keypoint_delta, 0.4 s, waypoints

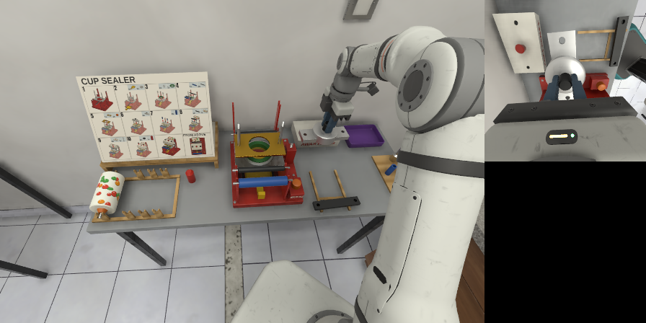R 285 531 541, -1 100 -1, 11 -1 -99, 23. Base. Head 36 53. Camera 735, 0 80 60, 100 0 0

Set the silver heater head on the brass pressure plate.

R442381485478498475476497503 B500500500
